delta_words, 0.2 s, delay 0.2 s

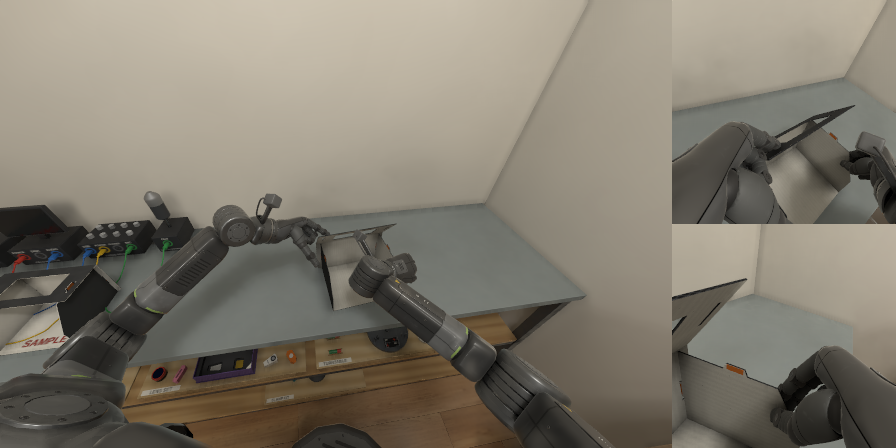R 179 541 439, 7 87 50, 94 -22 25, 0, tips 15 40 124, 21 53 125, 5 51 125, -12 46 121, -28 49 109. L -39 424 414, 73 65 -21, -20 -9 -98, 72, tips 15 12 123, 16 -106 124, 6 -43 74, -10 -40 66, -21 -39 59. Base. Camera 1465, 0 64 77, 100 0 0

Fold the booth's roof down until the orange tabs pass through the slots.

R right 1 down 5 tipaway 0t495514494i499490496m500493496r501498499l500501500 L right 0 tipaway 0 close 1t500500500i499499500m500500501r500500500l501500499 B500500500
